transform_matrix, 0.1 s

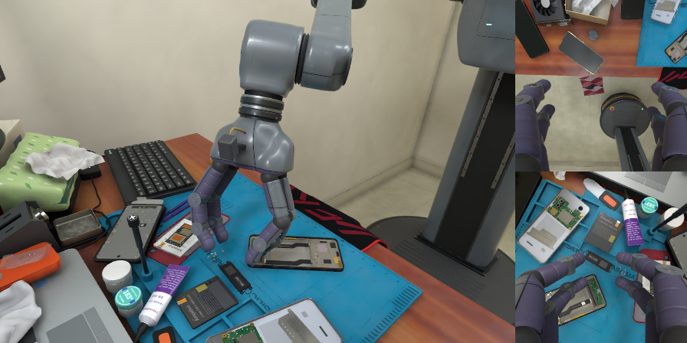R 895 -40 56, 34 17 -92, 46 -89 1, 47, tips 22 -33 176, 22 33 176, -22 33 176, -22 -33 176. L 691 297 246, 0 0 -100, 0 -100 0, 151, tips 22 88 176, 22 -88 176, -22 -88 176, -22 88 176. Camera 1118 261 382, -57 -66 -49, -77 64 3
right matrix: 0.818 0.463 0.340 0.895 0.430 -0.886 0.172 -0.040 0.381 0.006 -0.924 0.056; gripper: 0.047; thumb: 0.022 -0.033 0.176; index: 0.022 0.033 0.176; middle: -0.022 0.033 0.176; ring: -0.022 -0.033 0.176
left matrix: 1.000 0.000 0.000 0.691 0.000 -1.000 0.000 0.297 0.000 0.000 -1.000 0.246; gripper: 0.151; thumb: 0.022 0.088 0.176; index: 0.022 -0.088 0.176; middle: -0.022 -0.088 0.176; ring: -0.022 0.088 0.176

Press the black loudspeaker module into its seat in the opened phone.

right matrix: 0.878 0.195 0.437 0.913 0.178 -0.981 0.081 -0.034 0.445 0.007 -0.896 0.057; gripper: 0.048; index: 0.022 0.034 0.176
